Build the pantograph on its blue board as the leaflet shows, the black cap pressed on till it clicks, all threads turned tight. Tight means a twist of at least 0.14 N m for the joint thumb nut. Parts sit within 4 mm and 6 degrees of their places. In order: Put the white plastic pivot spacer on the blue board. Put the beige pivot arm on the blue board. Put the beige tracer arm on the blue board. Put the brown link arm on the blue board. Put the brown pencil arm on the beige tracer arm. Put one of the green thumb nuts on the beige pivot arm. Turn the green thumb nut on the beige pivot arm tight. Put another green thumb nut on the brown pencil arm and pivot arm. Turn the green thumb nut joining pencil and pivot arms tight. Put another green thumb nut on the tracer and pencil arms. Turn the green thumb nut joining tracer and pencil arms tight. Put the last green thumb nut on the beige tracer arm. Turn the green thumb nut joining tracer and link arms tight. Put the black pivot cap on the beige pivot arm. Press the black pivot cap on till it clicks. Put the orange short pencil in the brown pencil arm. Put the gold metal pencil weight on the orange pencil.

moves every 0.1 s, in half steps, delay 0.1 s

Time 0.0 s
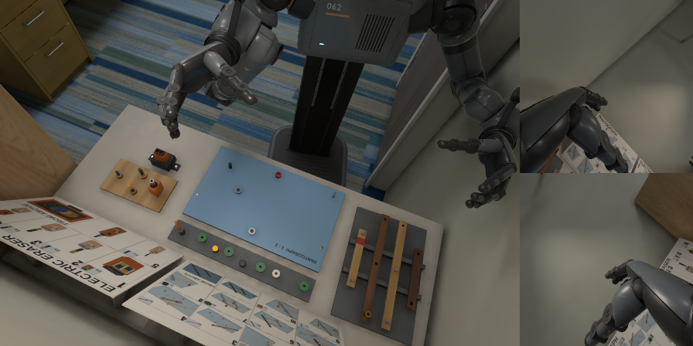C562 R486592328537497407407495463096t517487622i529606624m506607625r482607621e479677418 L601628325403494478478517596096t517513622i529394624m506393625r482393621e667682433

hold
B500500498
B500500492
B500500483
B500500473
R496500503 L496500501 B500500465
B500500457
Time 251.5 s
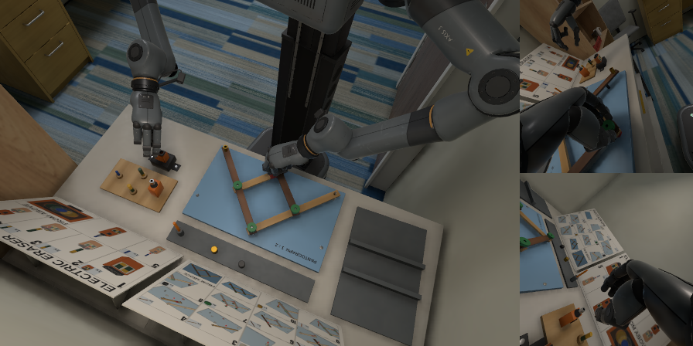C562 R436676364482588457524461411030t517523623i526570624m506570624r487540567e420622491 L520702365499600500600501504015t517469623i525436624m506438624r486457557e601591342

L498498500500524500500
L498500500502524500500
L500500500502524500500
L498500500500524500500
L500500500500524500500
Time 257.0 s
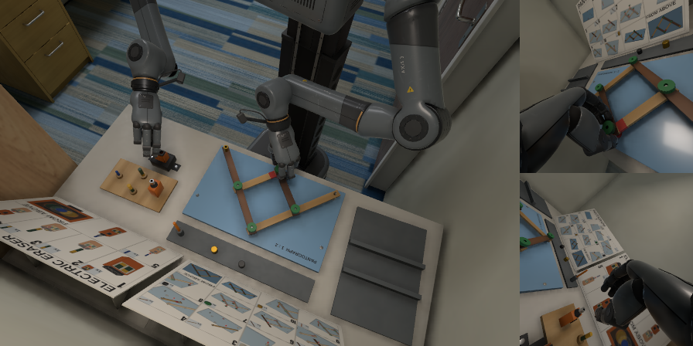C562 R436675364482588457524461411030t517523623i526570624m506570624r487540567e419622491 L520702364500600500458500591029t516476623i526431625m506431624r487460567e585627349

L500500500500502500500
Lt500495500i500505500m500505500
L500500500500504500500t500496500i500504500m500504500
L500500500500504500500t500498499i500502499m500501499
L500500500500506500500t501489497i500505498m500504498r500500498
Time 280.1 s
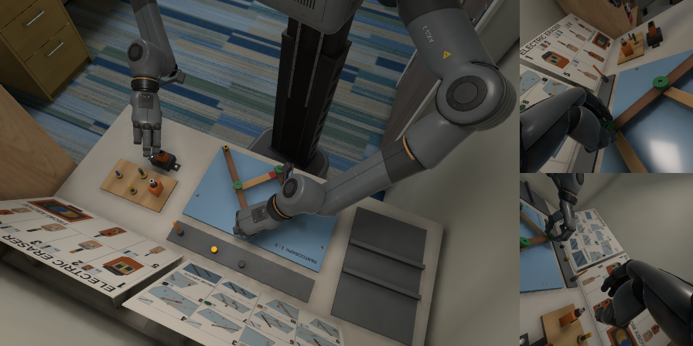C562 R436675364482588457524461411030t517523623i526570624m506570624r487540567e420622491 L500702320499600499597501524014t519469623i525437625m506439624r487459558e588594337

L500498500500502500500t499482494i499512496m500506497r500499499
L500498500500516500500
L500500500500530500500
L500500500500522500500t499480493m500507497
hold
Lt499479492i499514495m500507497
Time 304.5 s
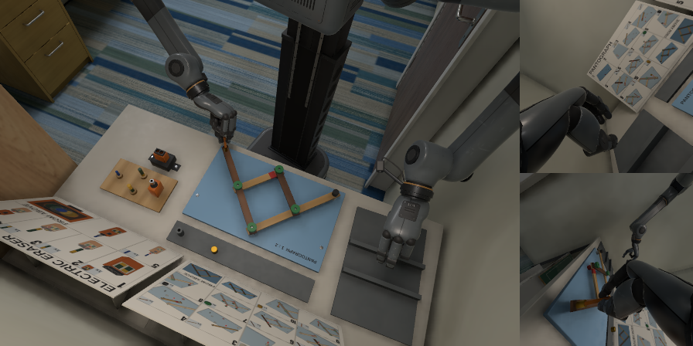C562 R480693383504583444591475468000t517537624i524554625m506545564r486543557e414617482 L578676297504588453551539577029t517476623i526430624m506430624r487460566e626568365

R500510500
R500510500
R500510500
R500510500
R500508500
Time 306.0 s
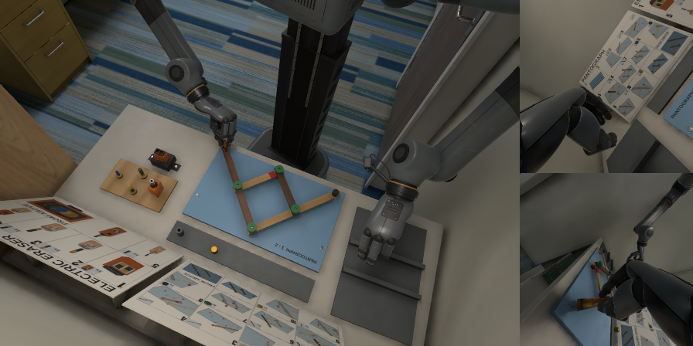C562 R480696383504583444591474469000t517535624i524556625m506545564r486543557e416619482 L564675298502591458556534576025t517474623i525432624m506432624r487460566e625569364

R500494502t500497500i500503500 L374506513518514497500t500501500i500499500m500500501r500500501e463528452
R499484504t500492500i501509500m500499505r500498504 L374504513516514499500t500495499i500503500m500504499r500500499
R500472510t500489500i501512500m500500506r500498506 L372504512516516499500t499504501i500499501m500499500r500500501
R499448516t500492500m500500506r500498507 L372506514518516497500t500498500m500502499
R491428520500504498500m500500506r500499505 L372504512518514497500t500503501i500500501m500498500e425522444
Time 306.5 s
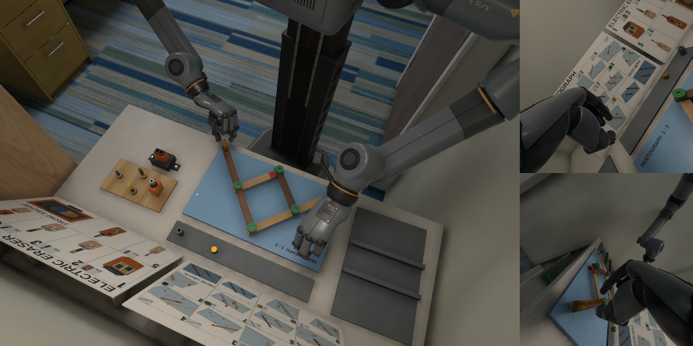C562 R480691385504583444591474468013t517526624i525566625m506544569r487541561e415617483 L530677302499597474567520572019t517470623i525434624m506435624r487460566e615577351

R463424506501520494500m500499505r500500504 L374504511518514497500m500499501e414514446
R431434488504538489500 L374504513516514499500e404510451
R407460467505550483500m500500502 L372506514516514499500
R394486451503558481500 L374510511518514497500
R387500444503562481500 L384530510516514497500
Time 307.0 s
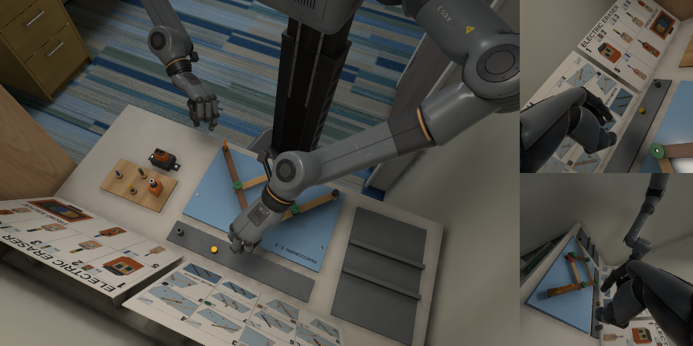C562 R463675382495585447575468442016t517524624i526569625m506543575r487541566e414608494 L495679307499600491576507564021t517472623i525434625m506434625r487460566e591581337

R389500446505562483500e524550508 L400554507512512500500
R400502450506556485500 L438576505508508501500
R413502456504548487500 L476586502e458566503
R438508468500536490500 L500576502
R462512480501524494500 L506556501
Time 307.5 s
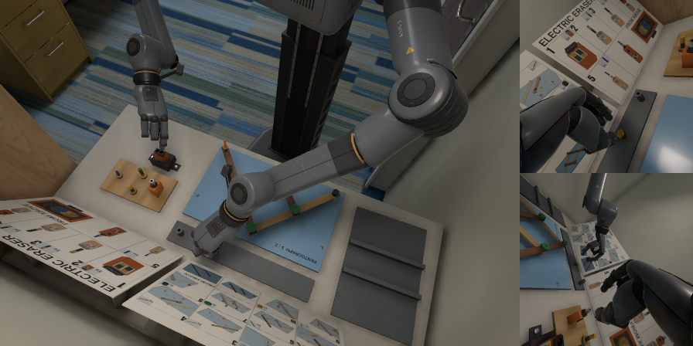C562 R437676369484588456533463413016t517524624i526569625m506544575r487541566e419619496 L476696308500600500581500558021t517472623i525434625m506434625r487460566e568592334

R482510491500512498500 L506530501
hold
R498502500
hold
L500502498
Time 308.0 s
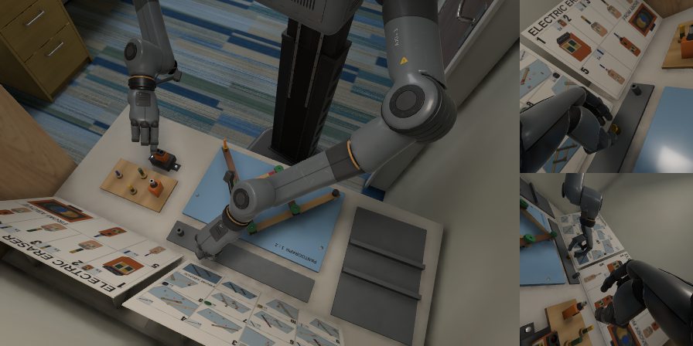C562 R433677367482589457525462411016t517524624i526569625m506544575r487541566e421624495 L477702309500600499581501559021t517472623i525434625m506434625r487460566e568599335

L495516495
L491532493
L491538495
L496536499
L500522500
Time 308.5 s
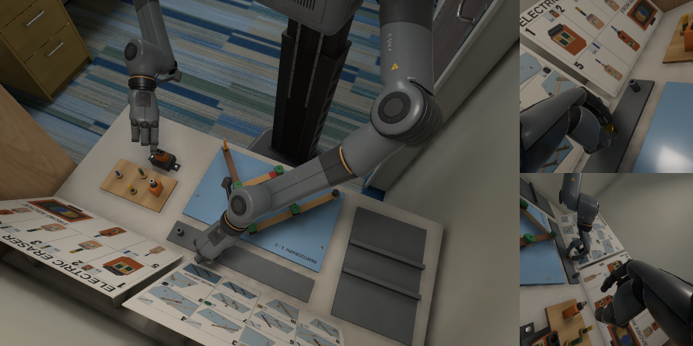C562 R433677367482589457525462411016t517524624i526569625m506544575r487541566e422624495 L475708307500600500581501559021t517472623i525434625m506434625r487460566e565604336

hold
hold
Li500499499
Lt500498500i500505499m500503499
Lt500496501i499506500m500505500
Lt500496500i500504500m500505500
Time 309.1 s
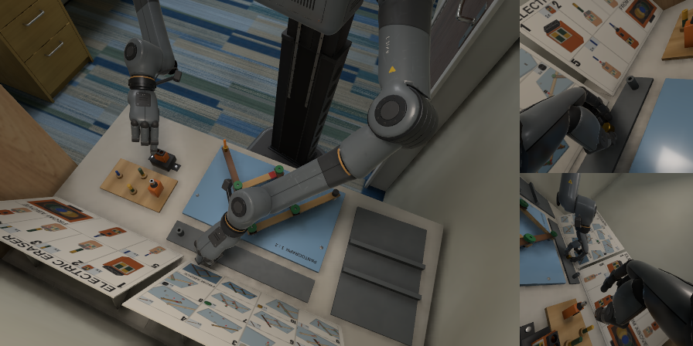C562 R433677367482589457525462411016t517524624i526569625m506544575r487541566e422624495 L475710307499600499581501559021t517472623i525435624m506435625r487460566e565607337

Lt500495500i500505500m500505500
Lt500494500i499505500m500505500
Lt500499500i500505500m500505500
Lt500495498i500501499m500501499
Lt501489496i500503498m500503497r500500498
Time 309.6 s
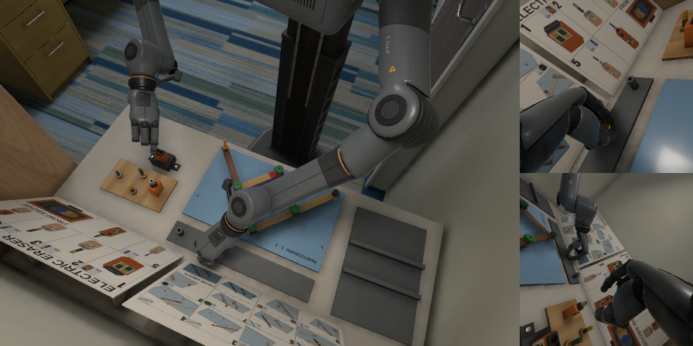C562 R433677367482588457525462411016t517524624i526569625m506544575r487541566e422624495 L475710307500600499581501559011t517469625i524442625m506441625r487460566e565607337

Lt502482494i500505497m500505496r500500497
Lt502484495i499507497m500507497r500500497
L498496500r500500497
L498474500t502487496i499508498r500500497
L500444500r500500497
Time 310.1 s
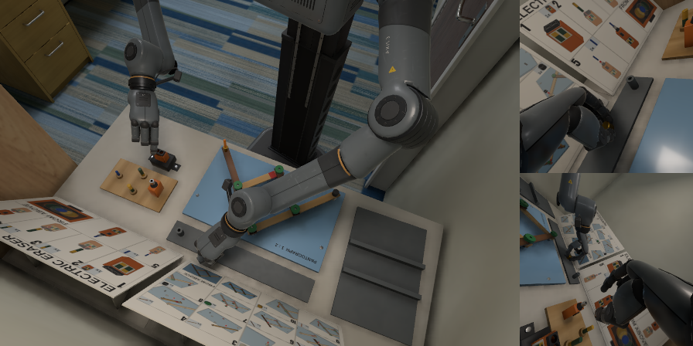C562 R433677367482589457525462411016t517524624i526569625m506544575r487541566e422624495 L475710307500600499581501559008t517466623i525441624m506441624r487460563e565607337

L500412502r500500497e511420482
L502394510502506500500
L502398538502522500500r500499498
L504418570502538498500
L506448594500552498500
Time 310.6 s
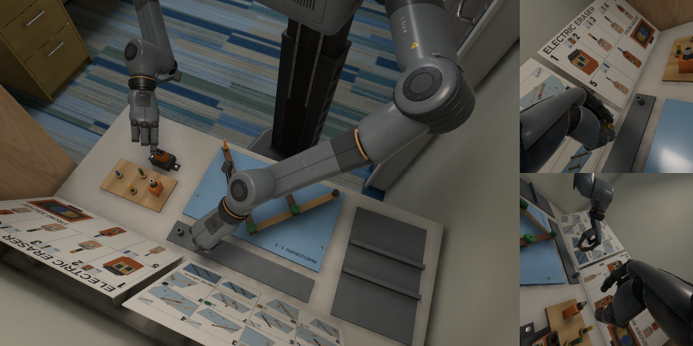C562 R433677367482589457525462411016t517524624i526569625m506544575r487541566e422624495 L475688311499600499585501553008t517466623i525441625m506442624r487459559e569587334

L507474610500562500500r500499498
L508490620502568500500
L508494620502568500500
L507496621502568500500
L507496621502568500500
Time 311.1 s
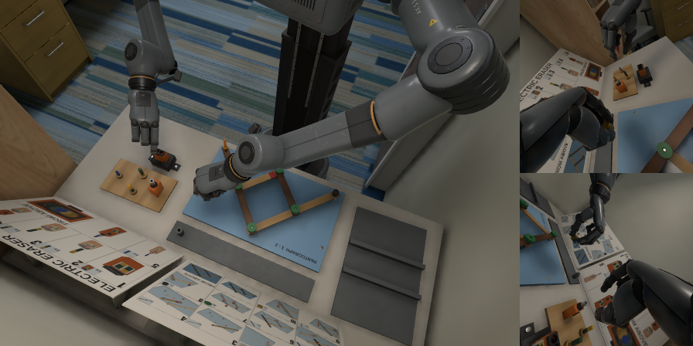C562 R433677367482589457525462411016t517524624i526569625m506544575r487541566e422624495 L477680340499600499600501500008t517466623i525441625m506442624r487458556e572577334

L507494621502568498500
L506494619502566498500
L507496612502562500500
L507498598502556500500
L507504574500542500500
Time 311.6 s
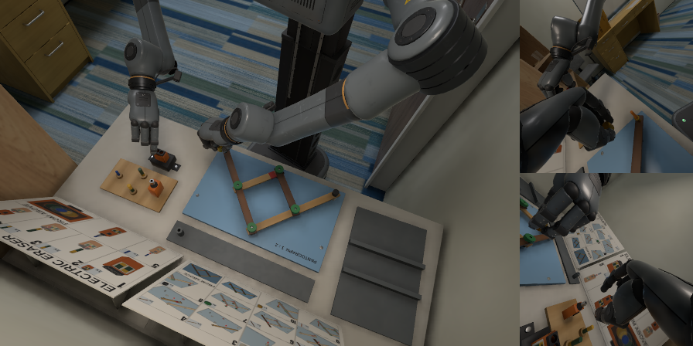C562 R433677367482589457525462411016t517524624i526569625m506544575r487541566e422624495 L479679371499600500582500443008t517466623i525441625m506442624r487458556e558569336

L504510546500526500500
L502508524502514500500
hold
hold
hold
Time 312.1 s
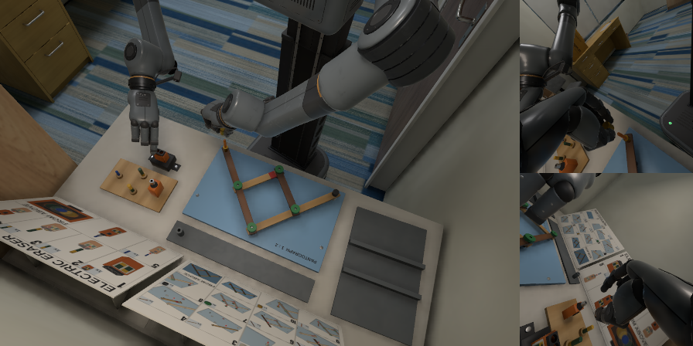C562 R433677367482589457525462411016t517524624i526569625m506544575r487541566e422624495 L480680383499600500567500426008t517466623i525441625m506442624r487458556e549568337

L500502500
L500508500
L500512500
L500512500
L500510500
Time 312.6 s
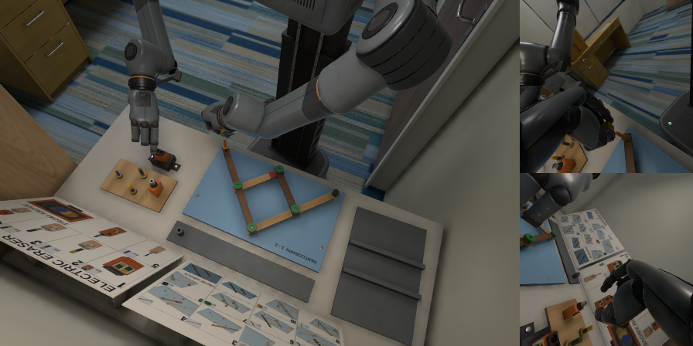C562 R433677367482589457525462411016t517524624i526569625m506544575r487541566e422624495 L480682383499600500567501426008t517466623i525441625m506442624r487458556e549569337

L502510500
L502510500
L500510500
L500510500
L500512500
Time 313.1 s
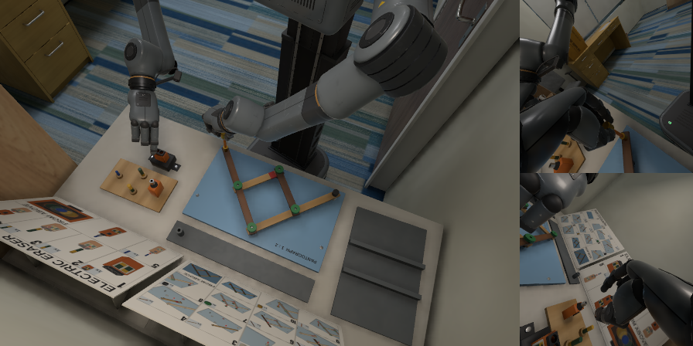C562 R433677367482589457525462411016t517524624i526569625m506544575r487541566e422624495 L480685383499600500567501426008t517466623i525441625m506442624r487458556e549572337

L500512500i499509497m500506498r500499500
L500510500
L500508500
L502510500
L502510500
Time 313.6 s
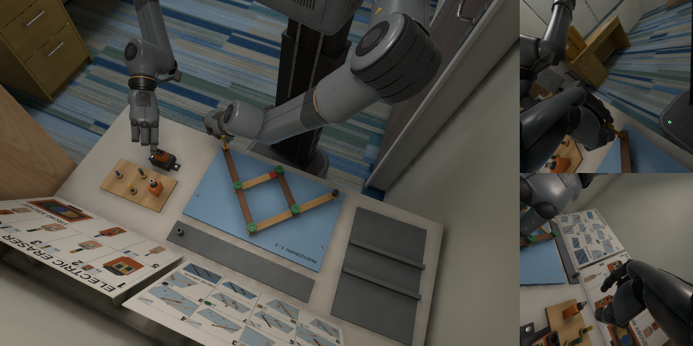C562 R433677367482589457525462411016t517524624i526569625m506544575r487541566e422624495 L480688383499600500567501426008t517466623i525442625m506442624r486457556e549575336

L500510498
L499508496
L500508498
L500510498
L500510500
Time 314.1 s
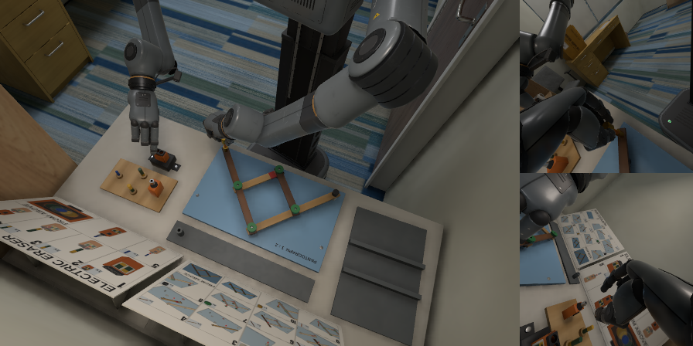C562 R433677367482589457525462411016t517524624i526569625m506544575r487541566e422624495 L480690382499600500567501426008t517466623i525442625m506442624r486457556e548577336

L502506500
hold
hold
hold
L500500500500498498500t501493498i500504498m500503498
Lt500501500i500501500m500501500
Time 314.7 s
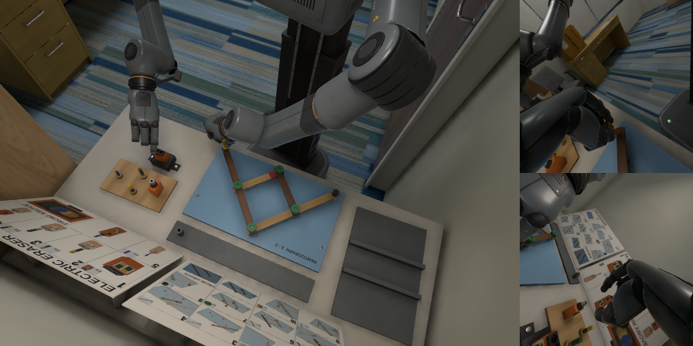C562 R433677367482589457525462411016t517524624i526569625m506544575r487541566e422624495 L480692382499600500567501426008t517466623i525442625m506442624r486457556e549579336

Li500499500m500499500
Lt500501500i500498500m500498500
L500498500t500501500i500498500m500497500
L500494500t500502500i500497500m500497500
L500482500t500508500i501491500m500491500r500501504
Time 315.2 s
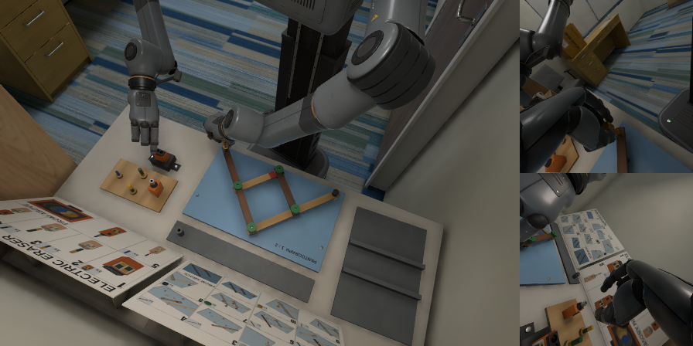C562 R433677367482589457525462411016t517524624i526569625m506544575r487541566e422624495 L480691382500600500568500426013t516469623i525439625m506439624r486457556e548578336

L502470500r500501505
L505462495t500505500r500501505
L510462488r500501505
L509476492500502500500r500501505
L504492497r500501504
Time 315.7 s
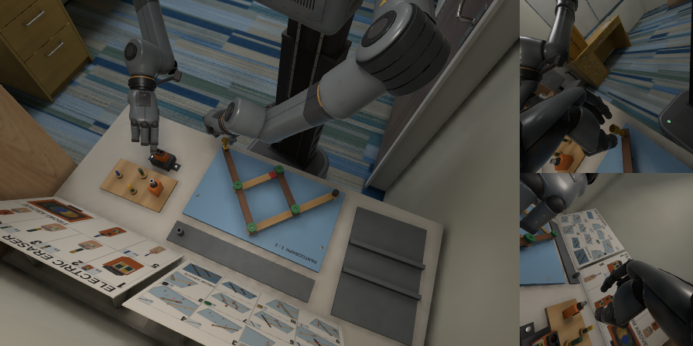C562 R433677367482588457525462411016t517524624i526569625m506544575r487541566e422624495 L481684381500600500568500426029t516476623i526430625m506431624r487459563e550570337

L500500500500500500500
hold
L500496500t500503500i500497500m500497500
L503474495500498500500t500505500i500495500m500494500
L514454487500490500500m500495500
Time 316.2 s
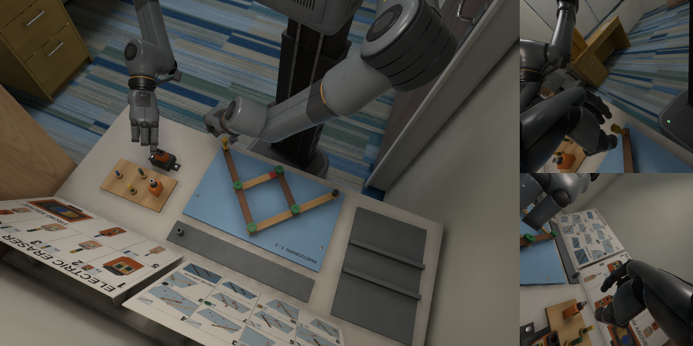C562 R433677367482589457525462411016t517524624i526569625m506544575r487541566e422624495 L481682380500600500567500426031t516477623i526429625m506430624r487460566e551569337

L544458462500466500500
L576474436500442500500
L596488421500428500500
L601496416500426500500
L598500418500426500500e662526545
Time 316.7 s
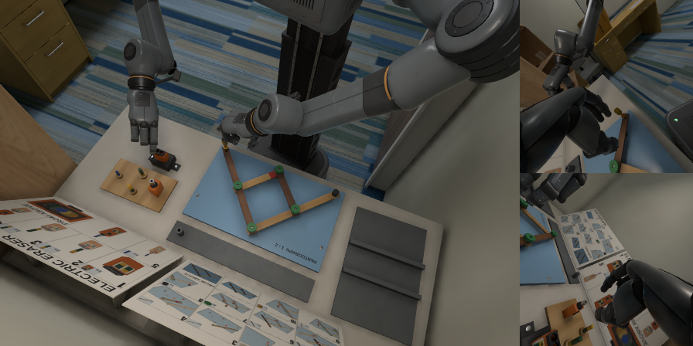C562 R433677367483589457525462411016t517524624i526569625m506544575r487541566e422624495 L496674368500600500590500457039t516481623i526425625m506425624r487460566e579565337

L594502419500426498500e640518559
L594502419500426498500e622514570
L596502419500426498500e602506574
L597500416498424498500e575496568
L597500414498426500500
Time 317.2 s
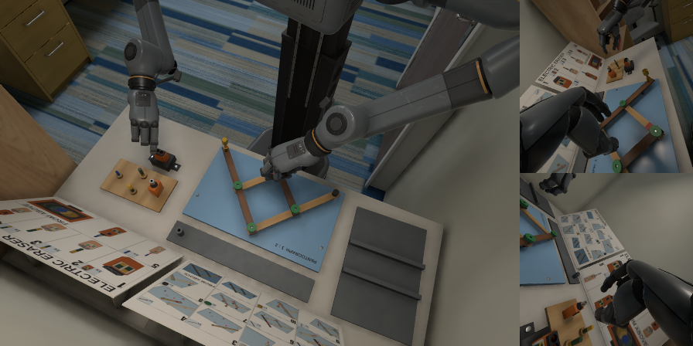C562 R433677367482589457525462411016t517524624i526569625m506544575r487541566e422624495 L522674345500600500597500525039t516481623i526425625m506425624r487460566e616570353

L595502417496430501500
L595502417494434499500
L594502419486446500500
L594504421476460502500
L596506423465474500500
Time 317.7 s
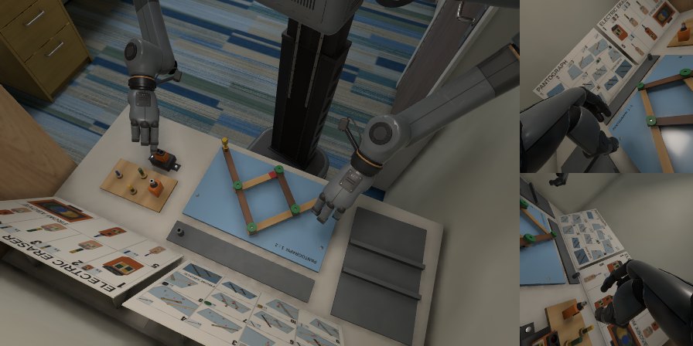C562 R433677367482589457525462411016t517524624i526569625m506544575r487541566e422624495 L549674322500600494563504577039t516481623i526425625m506425624r487460566e626567366

L595508425459486499500
L584510433459494499500
L571508443465496498500
L553506456473496498500
L537504469480498499500
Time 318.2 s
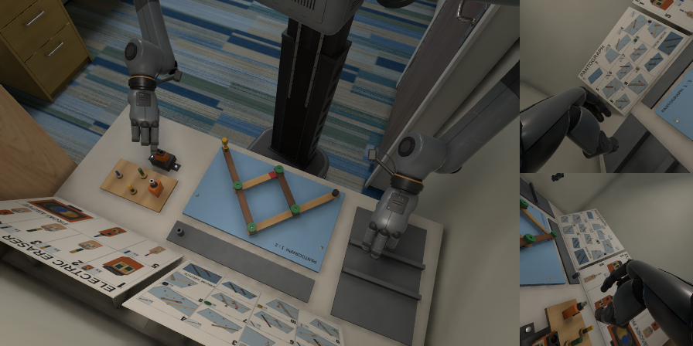C562 R433677367482589457525462411016t517524624i526569625m506544575r487541566e422624495 L573675302503592461552532579040t516481623i526425625m506425624r487460566e627567367

L520502484
L507500495496500499500
hold
hold
hold
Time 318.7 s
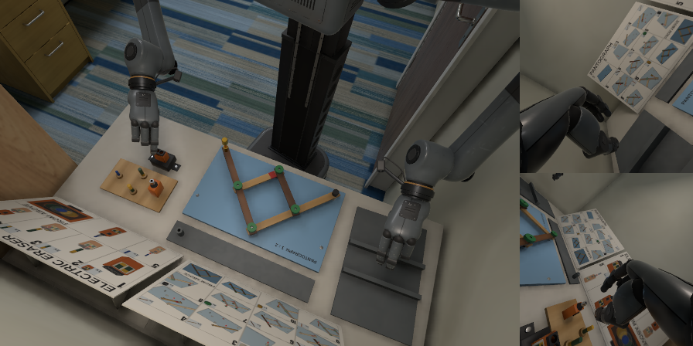C562 R433677367482589457525462411016t517524624i526569625m506544575r487541566e422624495 L578676297504588452552539576040t516481623i526425625m506425624r487460566e626568365

hold
hold
hold
hold
hold
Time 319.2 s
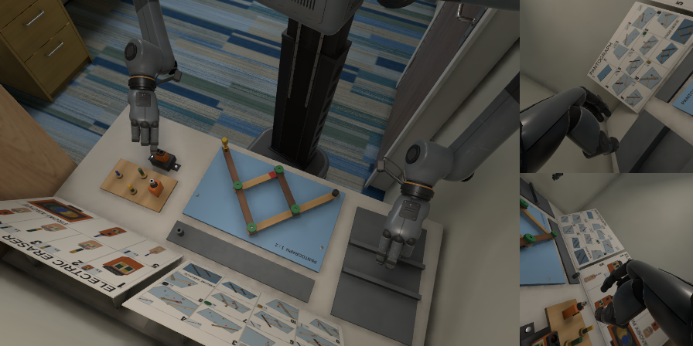C562 R433677367482589457525462411016t517524624i526569625m506544575r487541566e422624495 L578676297504588452552539576040t516481623i526425625m506425624r487460566e626568365

hold
hold
hold
hold
hold
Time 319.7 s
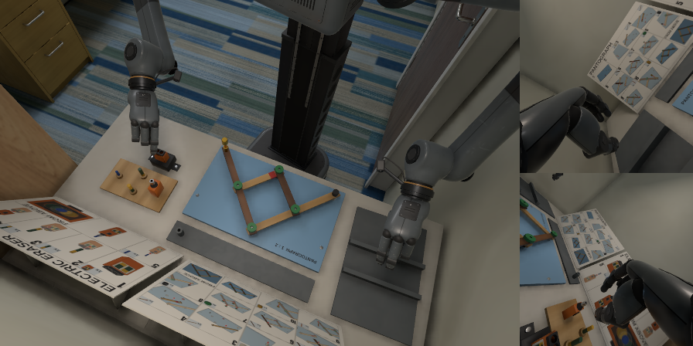C562 R433677367482589457525462411016t517524624i526569625m506544575r487541566e422624495 L578676297504588452552539576040t516481623i526425625m506425624r487460566e626568365

done
